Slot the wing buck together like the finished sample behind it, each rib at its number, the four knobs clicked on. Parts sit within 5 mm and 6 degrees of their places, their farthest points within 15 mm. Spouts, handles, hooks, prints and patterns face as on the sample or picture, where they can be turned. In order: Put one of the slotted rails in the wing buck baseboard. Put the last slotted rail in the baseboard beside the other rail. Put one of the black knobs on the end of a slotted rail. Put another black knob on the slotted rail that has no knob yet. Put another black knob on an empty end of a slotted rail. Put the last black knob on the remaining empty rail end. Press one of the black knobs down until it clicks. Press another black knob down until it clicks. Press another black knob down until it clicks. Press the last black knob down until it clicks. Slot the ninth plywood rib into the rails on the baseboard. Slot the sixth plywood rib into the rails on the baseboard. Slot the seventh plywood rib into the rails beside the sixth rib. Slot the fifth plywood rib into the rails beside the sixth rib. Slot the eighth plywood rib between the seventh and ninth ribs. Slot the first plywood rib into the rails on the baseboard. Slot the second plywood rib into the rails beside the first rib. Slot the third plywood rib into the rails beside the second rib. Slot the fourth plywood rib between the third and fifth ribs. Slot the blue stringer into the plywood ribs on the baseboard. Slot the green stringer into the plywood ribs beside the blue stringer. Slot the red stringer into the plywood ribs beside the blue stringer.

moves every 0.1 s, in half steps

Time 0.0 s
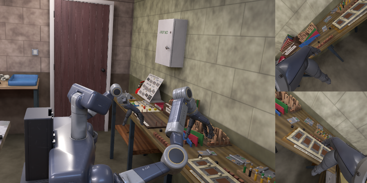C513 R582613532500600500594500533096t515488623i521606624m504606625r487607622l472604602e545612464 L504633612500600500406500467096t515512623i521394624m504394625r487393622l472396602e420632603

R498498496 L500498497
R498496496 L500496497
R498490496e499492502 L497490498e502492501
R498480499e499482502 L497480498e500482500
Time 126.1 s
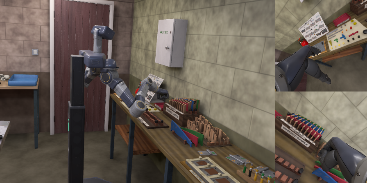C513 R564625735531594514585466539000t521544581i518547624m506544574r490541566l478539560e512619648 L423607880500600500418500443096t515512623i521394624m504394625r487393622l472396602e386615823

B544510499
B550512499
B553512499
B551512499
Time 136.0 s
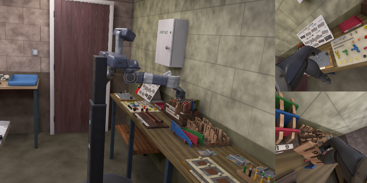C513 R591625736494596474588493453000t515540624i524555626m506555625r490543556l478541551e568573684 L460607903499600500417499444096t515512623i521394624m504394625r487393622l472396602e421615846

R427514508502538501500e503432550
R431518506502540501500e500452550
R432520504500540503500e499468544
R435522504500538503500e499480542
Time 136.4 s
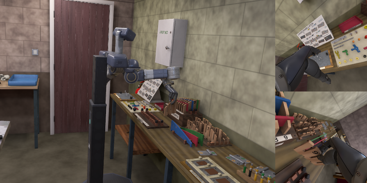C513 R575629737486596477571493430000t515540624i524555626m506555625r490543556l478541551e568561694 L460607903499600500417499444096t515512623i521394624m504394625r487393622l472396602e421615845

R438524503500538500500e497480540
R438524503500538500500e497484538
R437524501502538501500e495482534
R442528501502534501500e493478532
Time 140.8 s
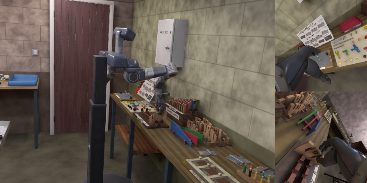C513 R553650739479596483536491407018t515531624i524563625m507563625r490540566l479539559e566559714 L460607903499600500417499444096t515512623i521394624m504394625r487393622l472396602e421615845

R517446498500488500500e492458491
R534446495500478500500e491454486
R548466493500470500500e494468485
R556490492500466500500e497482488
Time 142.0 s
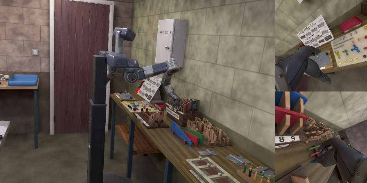C513 R588641735494596474587492451018t515531624i524563625m507563625r490540566l479539559e566550697 L460607903499600500417499444096t515512623i521394624m504394625r487393622l472396602e421615845

R561502485500464500500
R563502482500464500500e500512450
R564502481503466500500e499518444
R566504479503466500500e494506451
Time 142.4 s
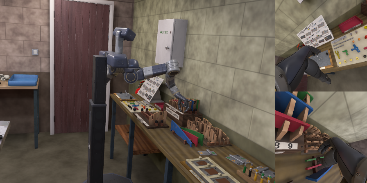C513 R603641732501596473597493476018t515531624i524563625m507563625r490540566l479539559e565552686 L460607903499600500417499444096t515512623i521394624m504394625r487393622l472396602e421615845

R568504476500464500500
R569504474500464500500
R566504475502464501500
R568506473502466501500e492506464
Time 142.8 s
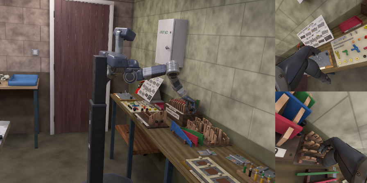C513 R618643728507596474600494504018t515531624i524563625m507563625r490540566l479539559e564553677 L460607903499600500417499444096t515512623i521394624m504394625r487393622l472396602e421615845

R569506471501466498500e493506472
R566508475501466498500e495516474
R556518479502470501500e498540469
R543530482502478501500e502552474
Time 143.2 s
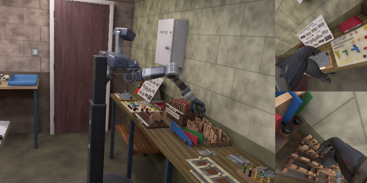C513 R633645723513596477596494528018t515531624i524563625m507563625r490540566l479539559e563557671 L460607903499600500417499444096t515512623i521394624m504394625r487393622l472396602e421615845

R524532488501488498500e504538491
R506526495
R498514499
R497504500500500500500
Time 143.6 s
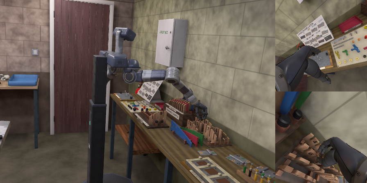C513 R637651721514596478594494533018t515531624i524563625m507563625r490540566l479539559e563563669 L460607902499600500417499444096t515512623i521394624m504394625r487393622l472396602e421615845

hold
hold
hold
R498512496
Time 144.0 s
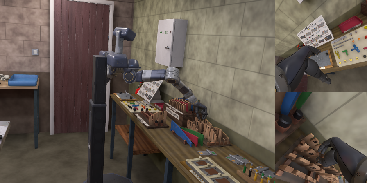C513 R637651721514596478594494533018t515531624i524563625m507563625r490540566l479539559e563563669 L460607902499600500417499444096t515512623i521394624m504394625r487393622l472396602e421615845

R498524496
R497528498
R497522498
R497512498
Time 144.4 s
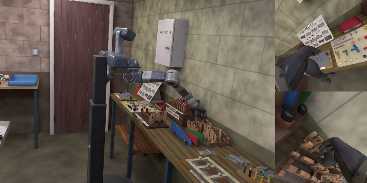C513 R636657721514596478594494533018t515531624i524563625m507563625r490540566l479539559e564567670 L460607902499600500417499444096t515512623i521394624m504394625r487393622l472396602e421615845

hold
hold
Rt500504500i500496500m500496500
R498500499t500505500
Rt500505500i500495500m500495500
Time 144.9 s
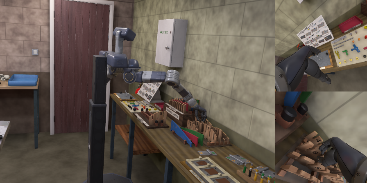C513 R636657721514596478594494533011t515534624i524560625m507560625r490540566l479539559e564567670 L460607902499600500417499444096t515512623i521394624m504394625r487393622l472396602e421615845

Rt500504500i500495500m500495500
Rt500504500i500495500m500495500
Rt500502500i500495500m500495500
Ri500499500m500499500
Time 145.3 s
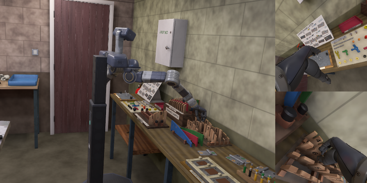C513 R636657721514596478594494533005t515536625i524555626m507555626r490540566l479539559e564567670 L460607902499600500417499444096t515512623i521394624m504394625r487393622l472396602e421615845

Rt501508497i499497498m499498498r500500499l500500499
Rt502514495i499495498m499496497r500500497l500500497
Rt502517494i498493497m499493496
Rt502514495r500500497
Rt502510497i499495498m500495498r500500497l501501498
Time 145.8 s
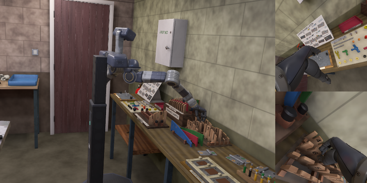C513 R636657721514596478594494533001t514539624i523555625m506555625r490540563l479539557e564567670 L460607902499600500417499444096t515512623i521394624m504394625r487393622l472396602e421615845

Rl501501498
Rr500500497l501501498
Rl500500498
Rr500501497l500500498
Re495520486
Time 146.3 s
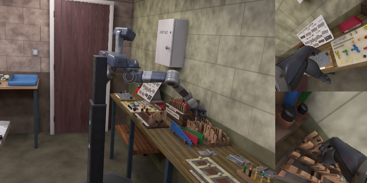C513 R636657721514596478594494533002t514538624i524555625m506555625r490540559l479540553e564567670 L460607902499600500417499444096t515512623i521394624m504394625r487393622l472396602e421615845

Rr500501498l500501498e492548474
Re486564469
Re483566472
Rr500501499l500501499e481568478
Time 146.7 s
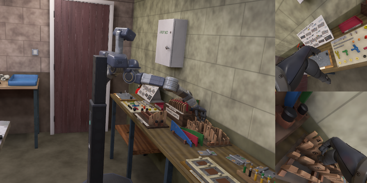C513 R636657721514596478594494533002t515538624i524555625m506555625r490541557l478541552e561579664 L460607902499600500417499444096t515512623i521394624m504394625r487393622l472396602e421615845

Re481568486
Re480566493
Re480564497
Re478568503
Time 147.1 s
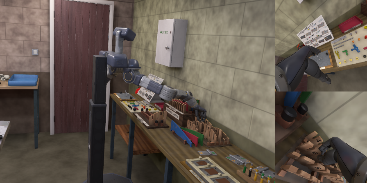C513 R636657721514596478594494533002t515538624i524555625m506555625r490542556l478542551e557594662 L460607902499600500417499444096t515512623i521394624m504394625r487393622l472396602e421615845

Re477566508
Re476564515
Re476562519
Re476560525
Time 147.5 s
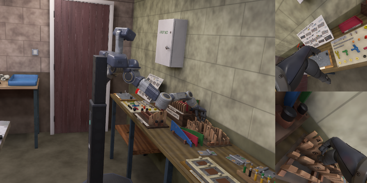C513 R636657721514596478594494533002t514538624i524555625m506555625r490542556l478542551e552608665 L460607902499600500417499444096t515512623i521394624m504394625r487393622l472396602e421615845

Re477556528
Re476552532
Re478548536
Re479544539
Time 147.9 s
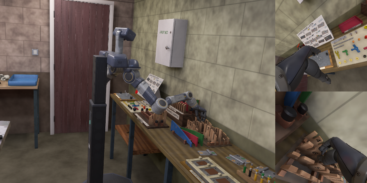C513 R636657721514596478594494533002t514538624i524555625m506555625r490542556l478542551e547620671 L460607902499600500417499444096t515512623i521394624m504394625r487393622l472396602e421615845

Re480540540
Re479536542
Re481532543
Re482528544
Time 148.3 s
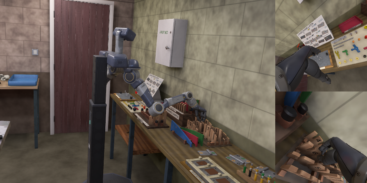C513 R636657721514596478594494533002t515538624i524555625m506555625r490542556l478542551e542628681 L460607903499600500417499444096t515512623i521394624m504394625r487393622l472396602e421615845

R498500499e484524545
Re484520545
Re485518544
Re487514545
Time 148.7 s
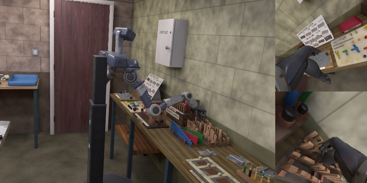C513 R636657721515596478594493533002t514538624i524555625m506555625r490542556l478542551e538633690 L460607903499600500417499444096t515512623i521394624m504394625r487393622l472396602e421615845

Re487512545
Re488510543
Re491508543
R497496498e492504541
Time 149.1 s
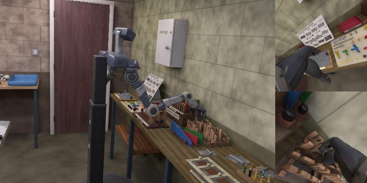C513 R636657721515596478594493533002t515539624i524555625m506555625r490542556l478542551e536635700 L460607903499600500417499444096t515512623i521394624m504394625r487393622l472396602e421615845

R497478498e500496527
R498454499
R500426497
R494406498r499501499
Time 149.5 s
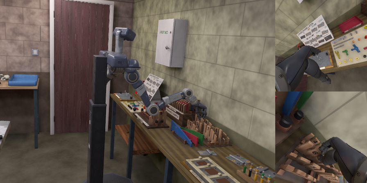C513 R636648721515596478594493533002t515538624i524555625m506555625r490542556l478542551e538633704 L460607903499600500417499444096t515512623i521394624m504394625r487393622l472396602e421615845

R479400504500510500500t502512496i498494498m499494498
R463410512502520501500t502514495i498493497m499494497
R444436518502528501500
R432462521499534502500t502515495i499492497m500493497
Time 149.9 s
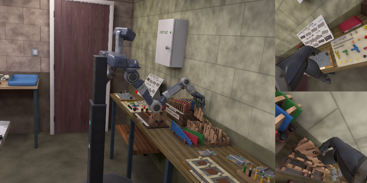C513 R629629724512597477598493521001t515539624i523555625m506554625r490543556l478542551e542630708 L460607903499600500417499444096t515512623i521394624m504394625r487393622l472396602e421615845

R428480523499536502500
R428486523500536500500
R426490525499536502500
R428490526499538502500
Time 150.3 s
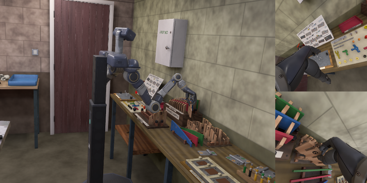C513 R613626729505597474600494494001t515539624i524555625m506555625r489543556l478542551e538632713 L460607903499600500417499444096t515512623i521394624m504394625r487393622l472396602e421615845

R427490528500538503500
R427490528502536501500e485498541
R431490529500534500500e462500571
R432492527499534502500e436496599
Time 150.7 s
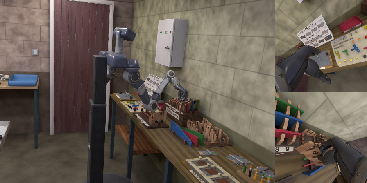C513 R597624736498597475594494467001t515539624i524555625m506555625r489543556l478542551e533632723 L460607902499600500417499444096t515512623i521394624m504394625r487393622l472396602e421615845

R430494530499536502500e418486606
R426496532499536502500e412476601
R425496534499536502500e409468592
R425496534499536502500e411460583
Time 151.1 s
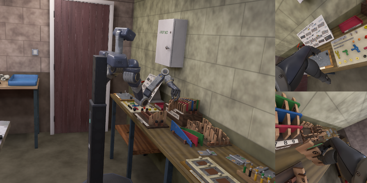C513 R581622743490597477582495443000t515539624i524555625m506555625r489543556l478542551e514627745 L460607903499600500417499444096t515512623i521394624m504394625r487393622l472396602e421615845

R425498537499536502500e411452573
R424498538499536502500e409444565
R426498539499536502500e410436557
R426500539499536502500e413426550
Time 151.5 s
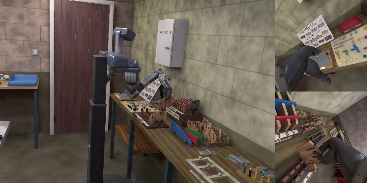C513 R565622752483597481564496423000t515539624i524555625m506555625r489543556l478542551e495616759 L460607903499600500417499444096t515512623i521394624m504394625r487393622l472396602e421615845

R426502539500536500500e420422540
R430506537500534500500e427422531
R440520530500528500500t502512496i498493498m499494497e444440518
R452538524500522500500t501511496i498494498m499495497e461464506
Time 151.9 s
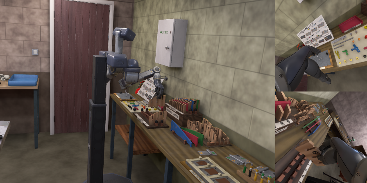C513 R549625761479597486543496410001t515539624i524555625m506555625r489543556l478542551e479600765 L460607903499600500417499444096t515512623i521394624m504394625r487393622l472396602e421615845

R469548514500516500500t501509497m500495498e474482501
R484550505500510500500t501511496e484488501
R493546502t502513495i499493497m500494497e489488502
R497542500t502514494i498492497m499493496e492488501
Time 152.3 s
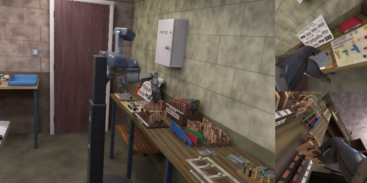C513 R545635763478597487535495406001t515539624i524555625m507555625r489543556l478542551e474597766 L460607903499600500417499444096t515512623i521394624m504394625r487393622l472396602e421615845

R497542498e493486502
R498540496t502514495i498492497e495486504
R500536497e498490503
R500530497t502512496i499493498m500495498e499492502
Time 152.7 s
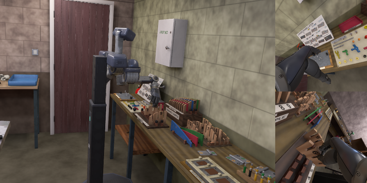C513 R545645764478597487535496406000t515539624i523555625m506554625r489543556l478542551e473594766 L460607903499600500417499444096t515512623i521394624m504394625r487393622l472396602e421615845

R500516497t501511497i499494498
Rt501509497m500496498
R500500497
hold
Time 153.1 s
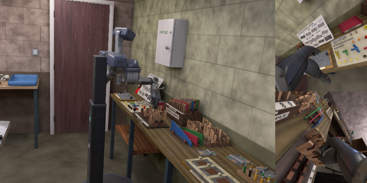C513 R545647764478597487535496406001t515539624i524555626m506554625r489543556l478542551e473594766 L460607903499600500417499444096t515512623i521394624m504394625r487393622l472396602e421615845

hold
hold
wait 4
R498500496500498500500
R498502496500496497500
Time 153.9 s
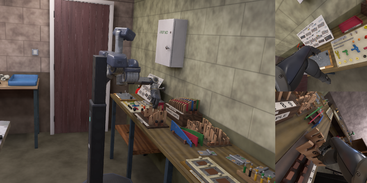C513 R545647763478597487536495407001t515539624i524555626m506554625r489543556l478542551e473594766 L460607903499600500417499444096t515512623i521394624m504394625r487393622l472396602e421615845

R500502497498496496500
R500502497498494496500
R500502497498494496500
R500504497498496496500
